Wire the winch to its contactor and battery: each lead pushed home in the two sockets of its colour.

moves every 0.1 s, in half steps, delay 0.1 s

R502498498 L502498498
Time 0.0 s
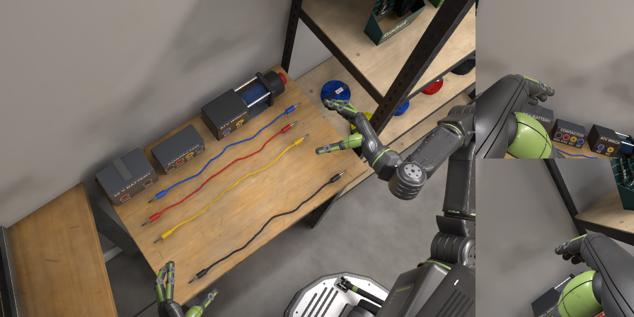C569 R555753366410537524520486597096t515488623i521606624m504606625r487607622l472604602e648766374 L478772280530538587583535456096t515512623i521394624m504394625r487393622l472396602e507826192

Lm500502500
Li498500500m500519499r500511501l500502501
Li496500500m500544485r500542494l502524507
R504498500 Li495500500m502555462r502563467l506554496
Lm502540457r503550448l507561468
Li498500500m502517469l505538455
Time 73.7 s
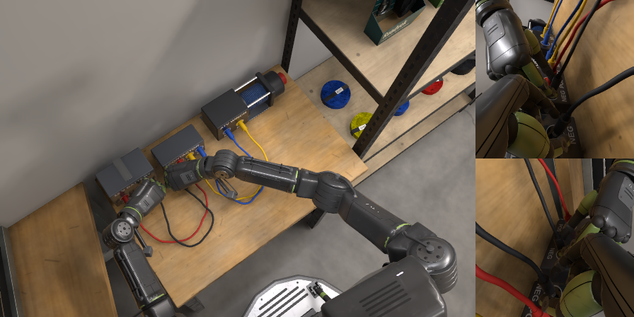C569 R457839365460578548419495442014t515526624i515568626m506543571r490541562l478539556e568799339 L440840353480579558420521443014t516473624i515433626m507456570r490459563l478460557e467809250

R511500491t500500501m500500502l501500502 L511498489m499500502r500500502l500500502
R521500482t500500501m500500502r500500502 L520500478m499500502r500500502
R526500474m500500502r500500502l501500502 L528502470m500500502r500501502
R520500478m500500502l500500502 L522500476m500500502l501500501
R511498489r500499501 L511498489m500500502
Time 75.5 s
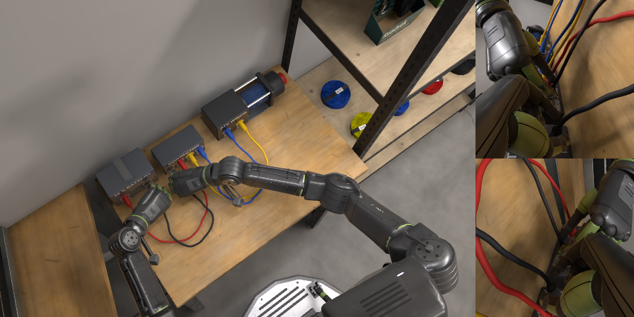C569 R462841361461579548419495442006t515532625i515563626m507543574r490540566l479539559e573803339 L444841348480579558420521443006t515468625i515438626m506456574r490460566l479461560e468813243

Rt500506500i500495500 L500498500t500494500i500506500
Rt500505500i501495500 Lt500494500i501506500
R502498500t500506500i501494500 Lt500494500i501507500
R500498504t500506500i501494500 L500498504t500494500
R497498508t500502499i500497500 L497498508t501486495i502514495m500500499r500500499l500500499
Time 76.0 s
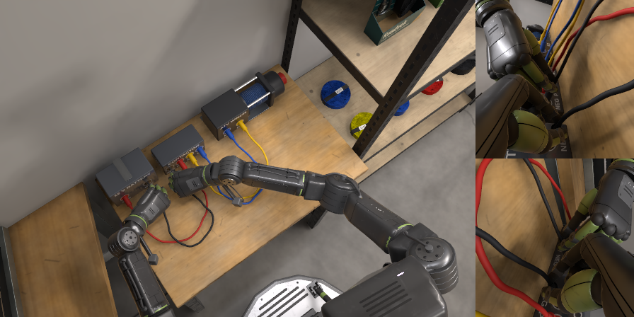C569 R461841361461579547419495442000t516537626i516557626m507543574r490540566l479539559e573803339 L444841349480579558420521443000t516462626i516443627m506456574r490460566l479461560e468813244

R493498513t501517494i502484494m500500499r500500499l500500499 L495498512t503470487i506530486m500500497r500500497l501500497
R491498517t502531486i505470486m500500497r500500497l501500498 L491498517t505458476i509541475
R489498519t505543476i509460475l501501497 L487496519t505457475i509541474m500500497r500500497l501499497
R488498523502500502500t505543475i509460474m500500497r500500497 L486494521m500500497r500500497l501499497
R488498525m500500497r500500497l501500497 L484494523m500500497r500500497
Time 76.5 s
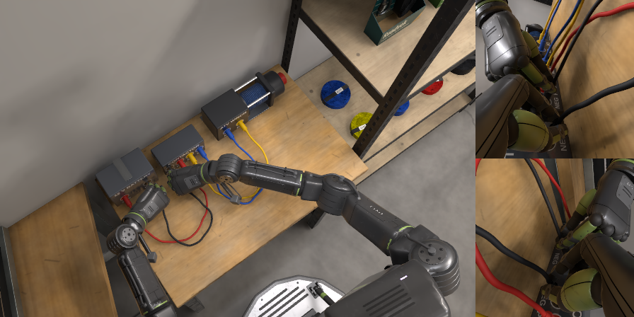C569 R460841363461579547419495441000t517541624i517553625m507543571r490540563l479540557e569801338 L443841350481580557420521444000t518460625i517448625m506456570r490460562l479460556e468811248

R486492523t504540476i508462475m500500497r500500497l500500498 L482494524m500500497r500500497l500500498
R488492521m500500497r500500497l500500498 L484494521
R489492519m500500497r500500497l500500498 L487494517502498502500m500500497r500499497l500500498
R488492521
R489492519m500500497r500501498l500501498 Lm500500497r500499498l500499498
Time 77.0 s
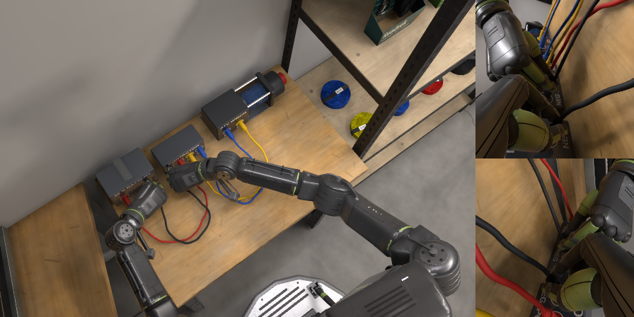C569 R459841364461579547419495441000t518541624i517553625m507543566r490540558l479540553e567799338 L442841352480580557420521444000t518459625i517448625m506456565r491459558l479460553e468809251

R495492512 L493492509
R500492504 L498492500m500499498r499499498
R506490498m500501498r499501499l500501499 L505492492
R509490491 L509490487r499499499l500499499
R509490489m500501499r500501499l500501499 L509490487r500499499
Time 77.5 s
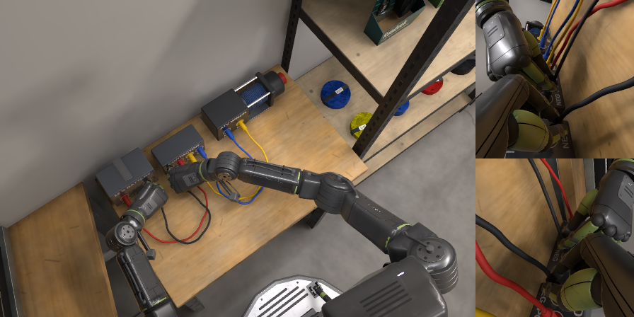C569 R459841364461579547419495442000t517541624i517554625m507544563r490542557l478541551e570801339 L442841352480579558420521443000t517459625i517448625m506455563r490458556l478459551e467811247

R509490491t503537479i507464478r500501499 L509492489500500500500
R509490491500500500500t504538478i508464477
Rt504540476i508462475r500501499
R507490491
Rt504539477i508463476r500501500 L509490489t504460476
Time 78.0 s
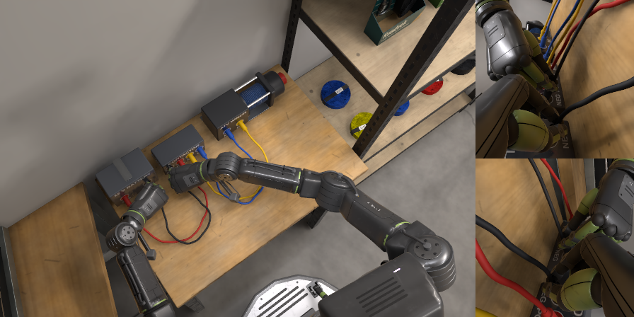C569 R459841364461579548419495442000t517541624i517554625m507545563r490543556l478542551e571802339 L442841352480579558421521443000t517459625i517447625m506455563r490457556l478458551e468812246

R507486489t502527486i505474485m500500502r500499502l500499501 L509486487t502472485i506527485m500500502r500501502l500501501
R509478487t499501497i501498497m500500504r500498506l501498505 L511480487t499498497i501501497m500501507r500501504l501501503
R515460483t498482500i499517500m500498508r500498508l500499506 L513462481t498518500i499482500m500501506r500502508l501502507
R518438476t498477500i498519500m500499508r500499507l501499507 L516438475t499521500i499478500m500501508r500501505l500501505
R528418474t498479500i498518500 L519420466t498520500i498480500
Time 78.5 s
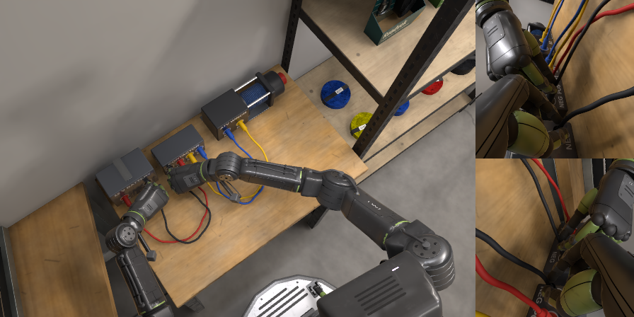C569 R461834361460578548419495441012t515528624i516567625m507543571r490541564l478540557e573801341 L444834348479579558420521443013t515473624i516433625m506457570r490459562l479461556e466812243

R536422475t500491500i499507500r500500502 L519424462t499508500i499492500r500500502l500500502
R542422473t500499500m499500502r500500501 L516422455t500501500i499499500
R550424470t500502501i500499501 L516424447m500500501r500500502
R555430466m500500501 L519430438i500502500r500500502l501500501
R555442466 L519442438t500499500
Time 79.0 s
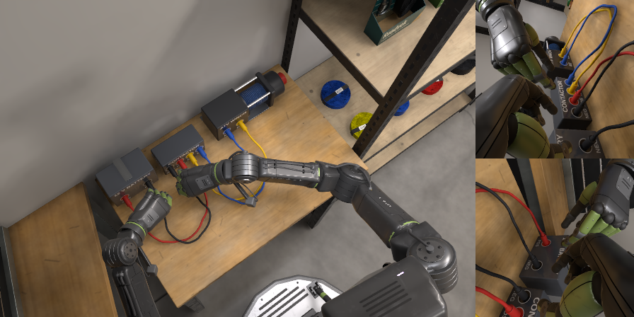C569 R474812352460578548419495442024t515520625i515574626m506543574r490541566l479540559e582800347 L449812333479579558421521443024t515480624i515426625m506457574r490460565l479461559e461809231

R544460472i500499500 L516460453l500500501
R529476484 L510476471
R514490495 L505488488
L502496498
hold
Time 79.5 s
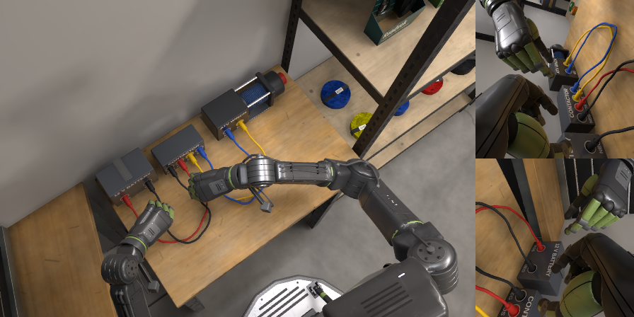C569 R479808349461579548419495442023t515520625i515574626m506543574r490541566l479540559e585799349 L450808328480579558421521443023t515480624i515427625m506457574r490459566l478461559e459808226

hold
R504496498
hold
hold
L504498498
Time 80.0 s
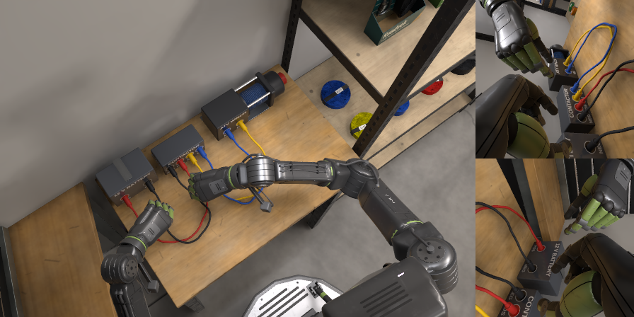C569 R479808349461579548419495442023t515520625i515574626m506543574r490541566l479540559e585799349 L450808328480579558421521443023t515480624i515427625m506457574r490459566l478461559e459808226

hold
hold
hold
hold
hold
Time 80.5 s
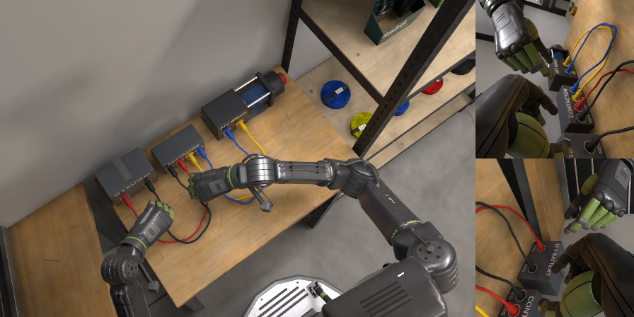C569 R479808349461579548419495442023t515520625i515574626m506543574r490541566l479540559e585799349 L450808327480579558421521443023t515480624i515427625m506457574r490459566l478461559e459808225

hold
hold
hold
hold
hold
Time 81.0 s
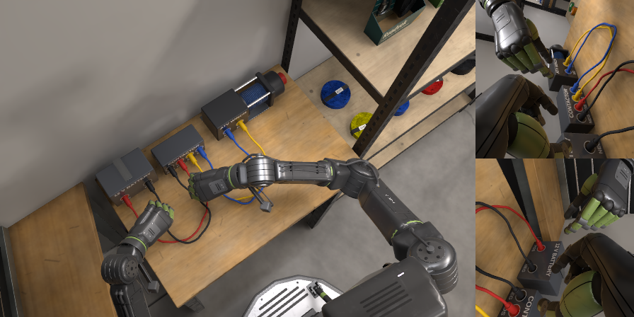C569 R479808349461579548419495442023t515520625i515574626m506543574r490541566l479540559e585799349 L450808327480579558421521443023t515480624i515427625m506457574r490459566l478461559e459808225

done
